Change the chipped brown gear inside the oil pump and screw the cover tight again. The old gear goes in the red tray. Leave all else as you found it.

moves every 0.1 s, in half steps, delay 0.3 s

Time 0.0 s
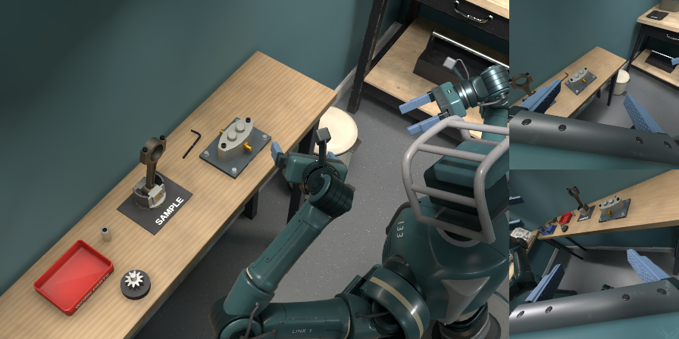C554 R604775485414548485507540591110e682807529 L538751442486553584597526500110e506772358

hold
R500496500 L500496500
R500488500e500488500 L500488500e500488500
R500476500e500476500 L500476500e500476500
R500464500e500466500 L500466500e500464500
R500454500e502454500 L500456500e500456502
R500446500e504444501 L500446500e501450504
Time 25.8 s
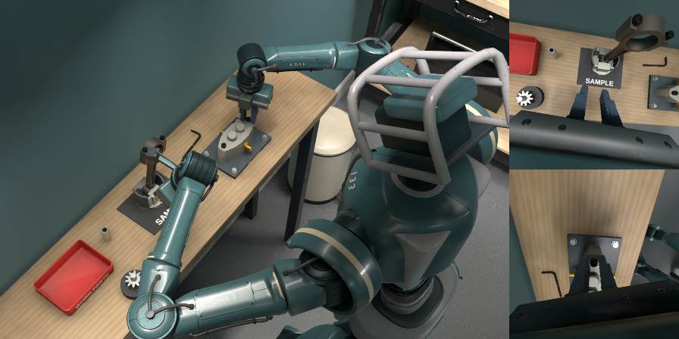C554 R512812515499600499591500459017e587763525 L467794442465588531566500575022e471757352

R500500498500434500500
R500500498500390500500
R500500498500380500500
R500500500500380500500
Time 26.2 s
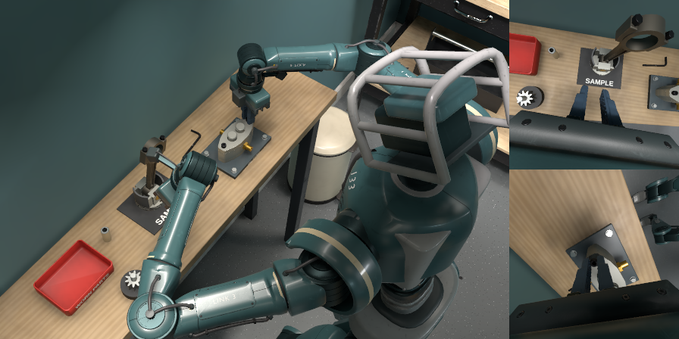C554 R512812515499600500567500425012e587764525 L467793442464588531566500575022e471757352

R500500500500378500500
R500500500500378500500
R500500500500380500500
R500500500500380502500
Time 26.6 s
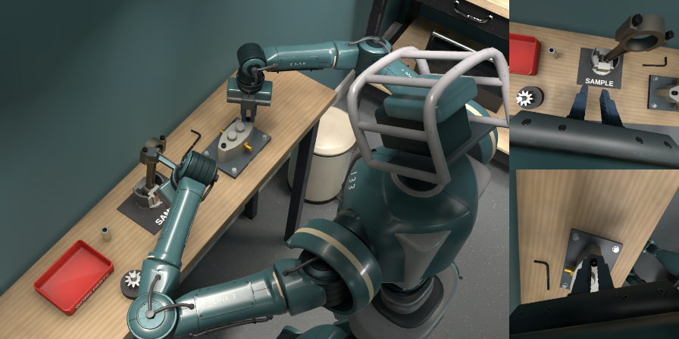C554 R512812515499600499600501503012e587762525 L467793442464588531566500575022e471757352

R500500500500380502500
R500500500500380500500
R500500500500380500500
R500500500500380502500
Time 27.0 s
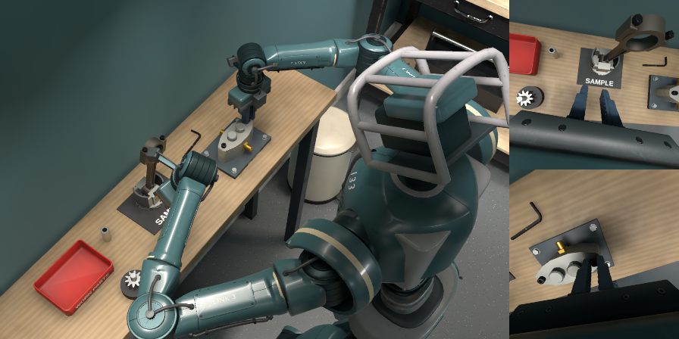C554 R512812515499600499561501579012e587761525 L467793442464588531566500575022e471757352

R500500500500380502500
R500500500500380500500
R500500500502380500500
R500500500502380502500
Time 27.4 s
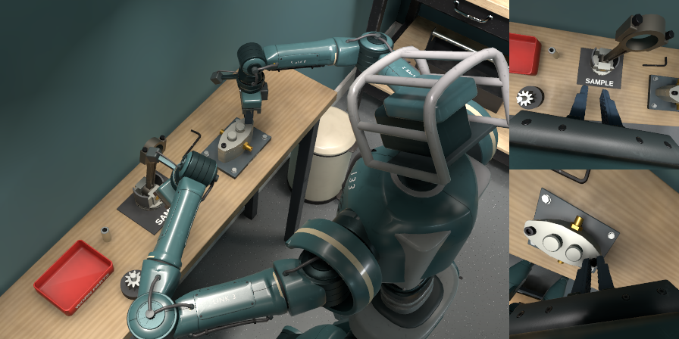C554 R512812515499600499478501598012e587759526 L467793442464588531566500575022e471757352

R500500500500380500500
R500500500500378500500
R500500500500380500500
R500500500500380500500
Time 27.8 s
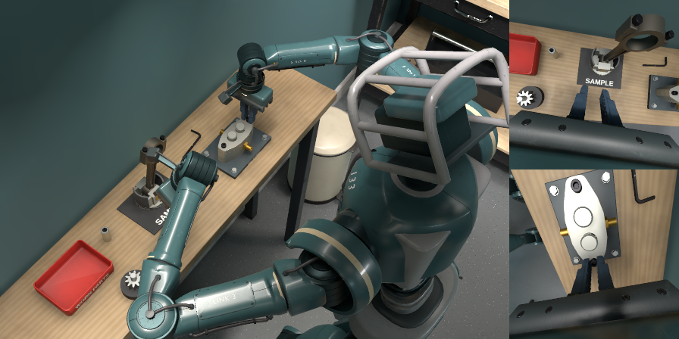C554 R512812515499600499411499546012e587758526 L467793442464588531566500575022e471757352

R500500500500380502500
R500500500500378502500
R500500500500378500500
R500500500502380500500
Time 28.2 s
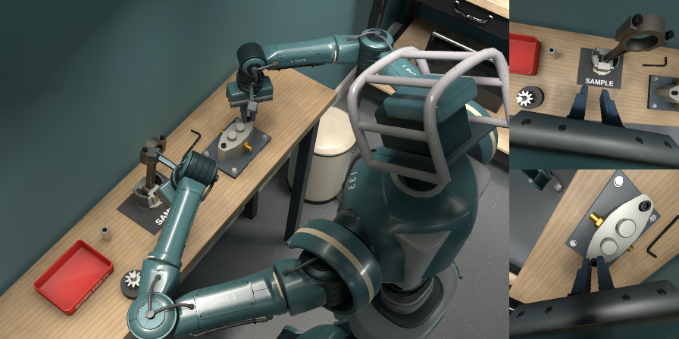C554 R512812515499600499408499461012e587757526 L467793442464588531566500575022e471757352

R500500500502390502500
R500500500500430500500
R500500500500472500500
hold
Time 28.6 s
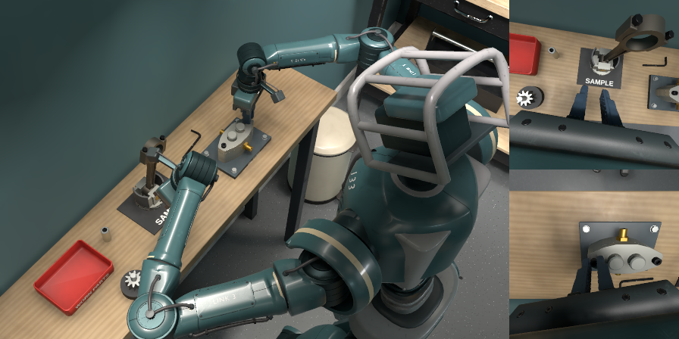C554 R512812515499600499472499404012e587756526 L467793442464588531566500575022e471757352

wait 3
R500502500
hold
hold
R500502500500548500510
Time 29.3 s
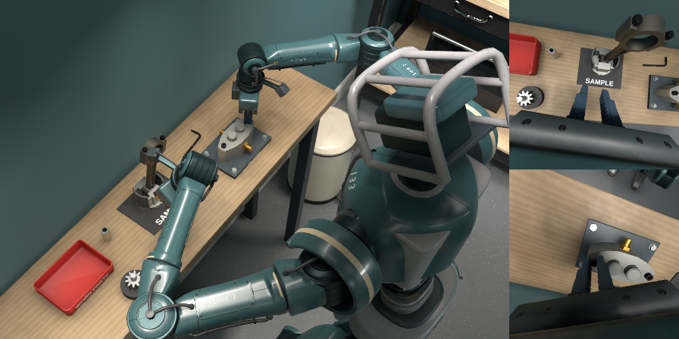C554 R512812515499600499493499400012e587756526 L467793442464588531566500575022e471757352

R500502500500598500506
R500502500500618500500
R500500498498618500500
R500500498498620500500
R500500500500620498500
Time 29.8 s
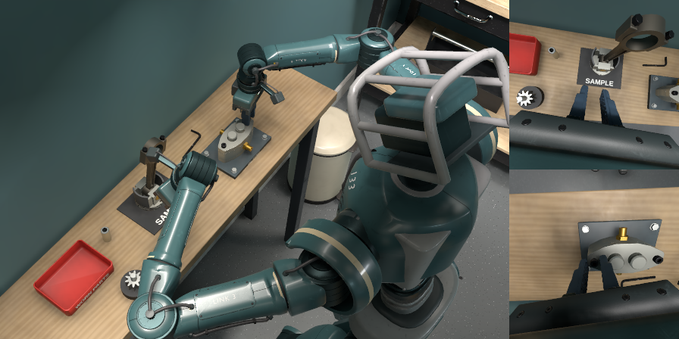C554 R512812515499600499449499414018e587756526 L467794442465588531566500575022e471757352

R500500500500620498500
R500500500500620500500
R500500502500622500500
R500500502498620500500
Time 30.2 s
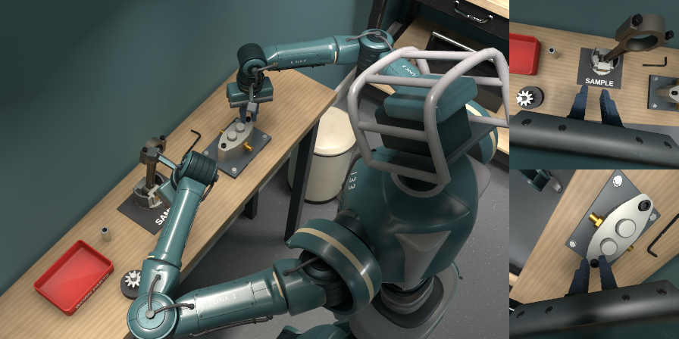C554 R512812515499600499401499483018e587757526 L467793442464588531566500575022e471757352

R500500500498620500500
R500500500500620500500
R500500500500620500500
R500500498500620500500
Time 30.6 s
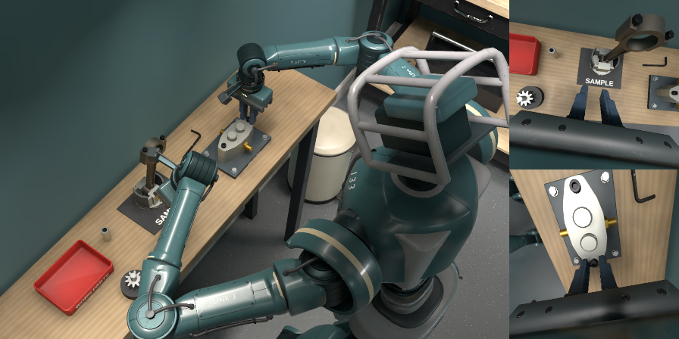C554 R512812515499600499424500565018e587759526 L467793442464588531566500575022e471757352

R500500500500622498500
R500500500500620498500e498500498
R500500500500620500500
R500500500500620500500
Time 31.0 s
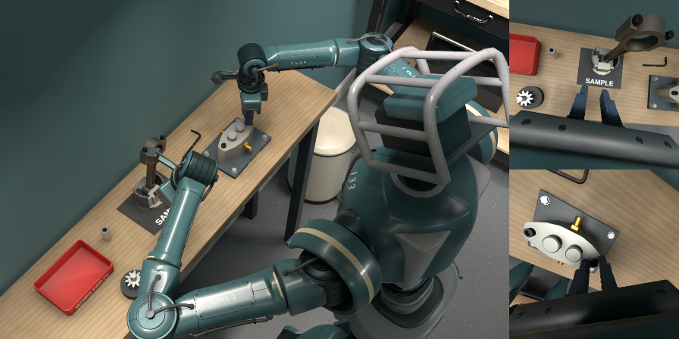C554 R512812515499600499502501600018e587760526 L467793442464588531566500575022e471757352

R500500500498620500500
R500500500500622500500
R500500500500620500500
R500500500500618500500
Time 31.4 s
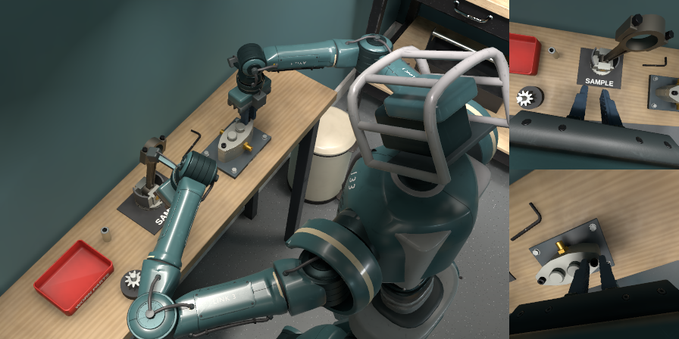C554 R512812515499600499578501562018e587761525 L467793442464588531566500575022e471757352

R500500500498620498500
R500500500498620498500
R500500500500620500500
R500500500500604500482
